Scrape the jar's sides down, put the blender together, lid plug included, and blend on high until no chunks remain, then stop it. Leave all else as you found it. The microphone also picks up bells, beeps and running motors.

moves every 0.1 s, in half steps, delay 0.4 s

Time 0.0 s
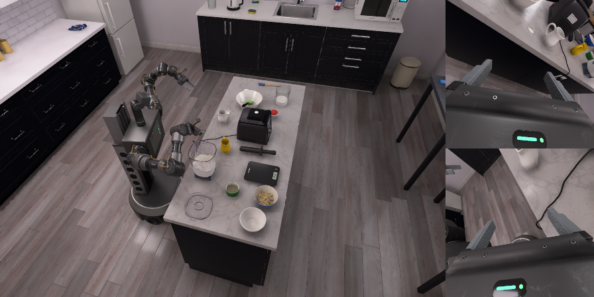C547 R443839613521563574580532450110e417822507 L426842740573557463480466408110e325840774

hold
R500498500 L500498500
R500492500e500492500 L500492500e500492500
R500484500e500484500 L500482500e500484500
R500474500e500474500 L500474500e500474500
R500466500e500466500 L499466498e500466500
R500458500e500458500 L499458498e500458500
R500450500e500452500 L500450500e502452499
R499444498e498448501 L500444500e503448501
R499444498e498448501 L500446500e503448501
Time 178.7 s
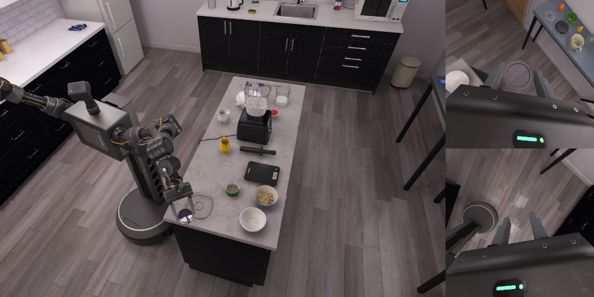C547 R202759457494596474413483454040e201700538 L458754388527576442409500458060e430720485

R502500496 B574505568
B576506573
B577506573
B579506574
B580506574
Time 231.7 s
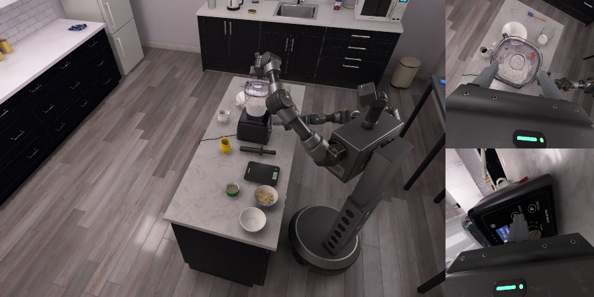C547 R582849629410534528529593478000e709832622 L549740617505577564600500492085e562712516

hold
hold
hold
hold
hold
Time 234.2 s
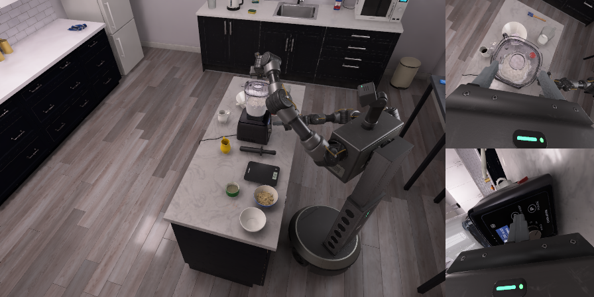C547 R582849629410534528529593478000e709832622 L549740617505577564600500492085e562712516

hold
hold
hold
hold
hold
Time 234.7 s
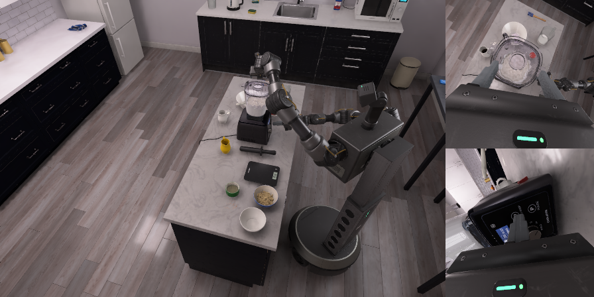C547 R582849629410534528529593478000e709832622 L549740617505577564600500492085e562712516

hold
hold
hold
hold
hold
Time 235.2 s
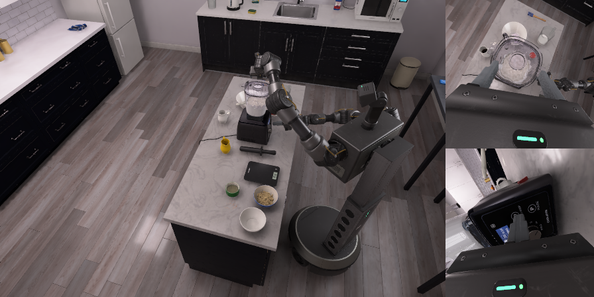C547 R582849629410534528529593478000e709832622 L549740617505577564600500492085e562712516

hold
hold
hold
hold
hold
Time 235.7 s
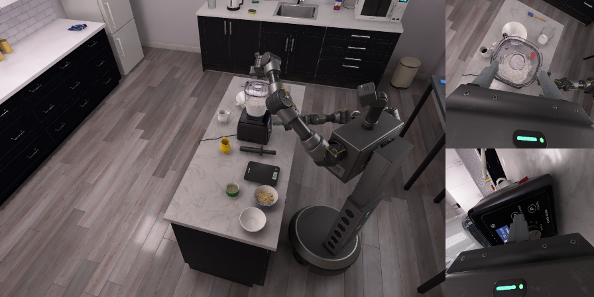C547 R582849629410534528529593478000e709832622 L549740617505577564600500492085e562712516

hold
hold
hold
hold
hold
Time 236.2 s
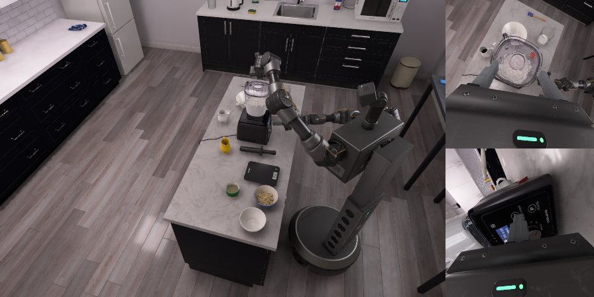C547 R582849629410534528529593478000e709832622 L549740617505577564600500492085e562712516

hold
hold
hold
hold
hold
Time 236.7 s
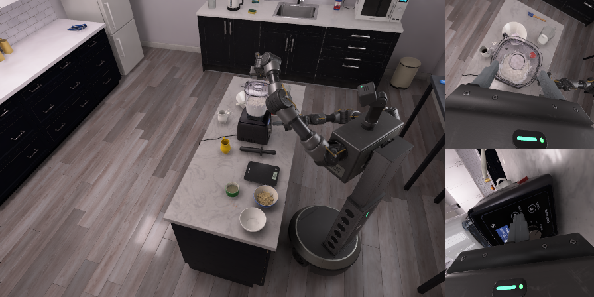C547 R582849629410534528529593478000e709832622 L549740617505577564600500492085e562712516

hold
hold
hold
hold
hold
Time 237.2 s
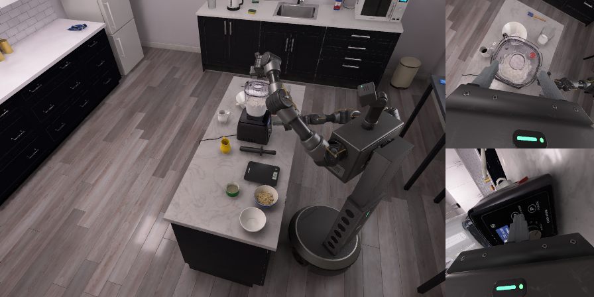C547 R582849629410534528529593478000e709832622 L549740617505577564600500492085e562712516

hold
hold
hold
hold
hold
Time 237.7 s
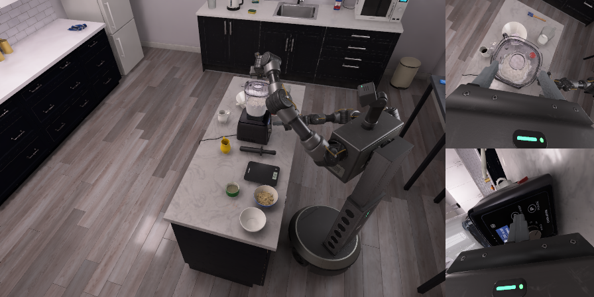C547 R582849629410534528529593478000e709832622 L549740617505577564600500492085e562712516

hold
hold
hold
hold
hold
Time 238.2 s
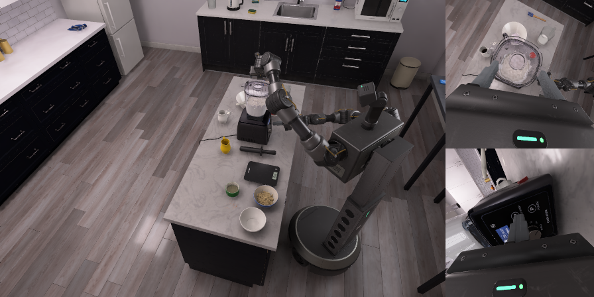C547 R582849629410534528529593478000e709832622 L549740617505577564600500492085e562712516

hold
hold
hold
hold
hold
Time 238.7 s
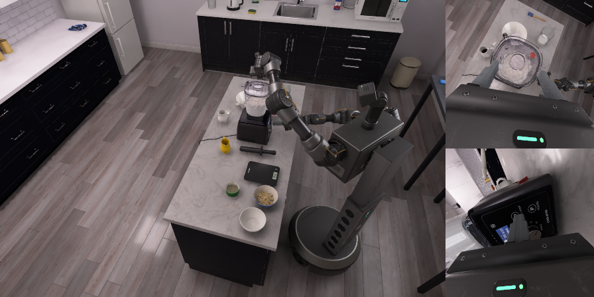C547 R582849629410534528529593478000e709832622 L549740617505577564600500492085e562712516

hold
hold
hold
hold
hold
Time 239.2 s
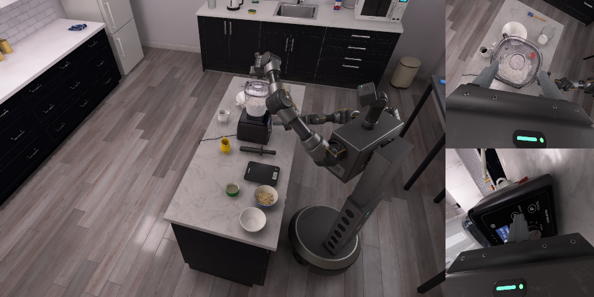C547 R582849629410534528529593478000e709832622 L549740617505577564600500492085e562712516

hold
hold
hold
hold
hold
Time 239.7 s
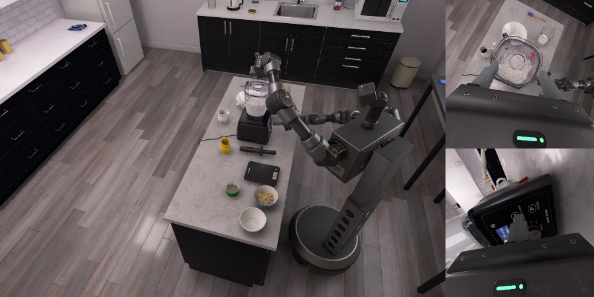C547 R582849629410534528529593478000e709832622 L549740617505577564600500492085e562712516

hold
hold
hold
hold
hold
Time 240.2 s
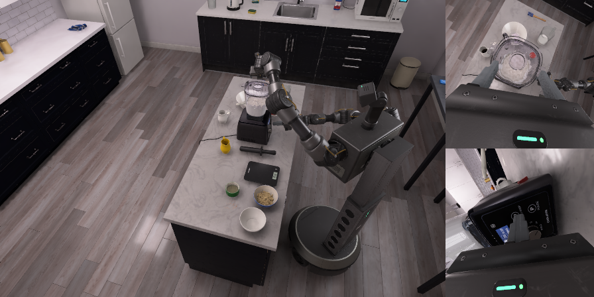C547 R582849629410534528529593478000e709832622 L549740617505577564600500492085e562712516

hold
hold
hold
hold
hold
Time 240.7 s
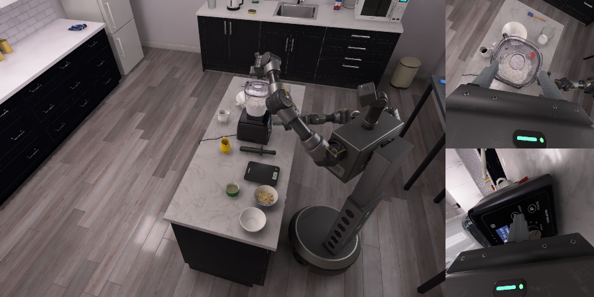C547 R582849629410534528529593478000e709832622 L549740617505577564600500492085e562712516

hold
hold
hold
hold
hold
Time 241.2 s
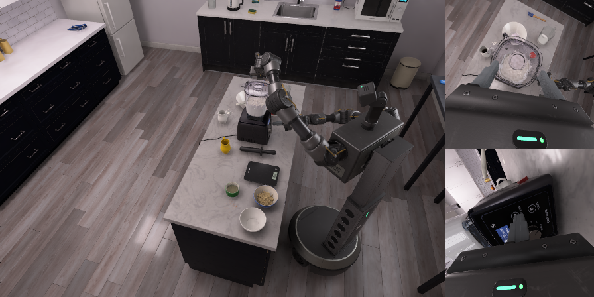C547 R582849629410534528529593478000e709832622 L549740617505577564600500492085e562712516

hold
hold
hold
hold
hold
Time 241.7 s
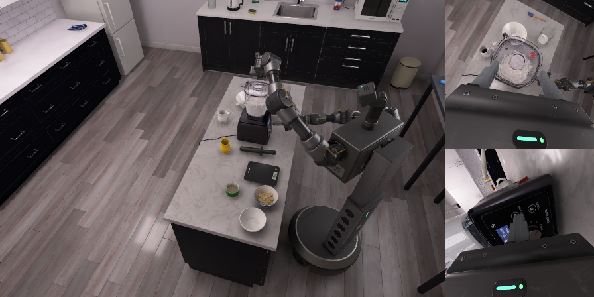C547 R582849629410534528529593478000e709832622 L549740617505577564600500492085e562712516

hold
hold
hold
hold
hold
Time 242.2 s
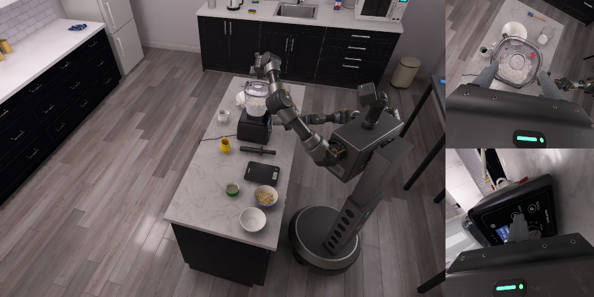C547 R582849629410534528529593478000e709832622 L549740617505577564600500492085e562712516

hold
hold
hold
hold
hold
